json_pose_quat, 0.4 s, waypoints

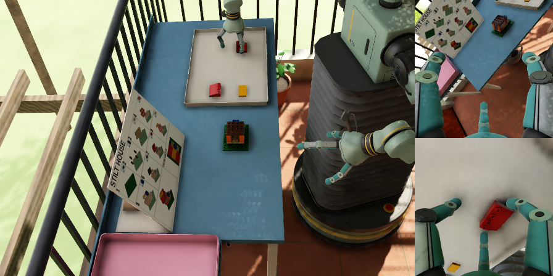R 407 -513 29, 0 0 -100, -97 26 0, 92, tips 0 -54 147, 46 27 146, -46 27 146. L 386 365 279, 57 -51 -64, -68 -73 -2, 142, tips 0 82 147, 71 -41 147, -71 -41 147. Base. Camera 805 1111 1332, -9 -65 -76, -97 23 -9
{"right": {"position": [0.407, -0.513, 0.029], "rotation": [0.001, -0.608, 0.794, 0.000], "gripper": 0.092, "thumb": [0.000, -0.054, 0.147], "index": [0.046, 0.027, 0.146], "middle": [-0.046, 0.027, 0.146]}, "left": {"position": [0.386, 0.365, 0.279], "rotation": [0.146, 0.842, -0.335, 0.398], "gripper": 0.142, "thumb": [0.000, 0.082, 0.147], "index": [0.071, -0.041, 0.147], "middle": [-0.071, -0.041, 0.147]}, "base": [0.000, 0.000, 0.000]}

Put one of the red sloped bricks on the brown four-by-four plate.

{"right": {"position": [0.406, -0.513, 0.022], "rotation": [0.002, -0.608, 0.794, 0.000], "thumb": [0.000, -0.055, 0.146], "index": [0.047, 0.027, 0.146], "middle": [-0.047, 0.027, 0.146]}, "left": {"rotation": [0.148, 0.840, -0.340, 0.396]}}
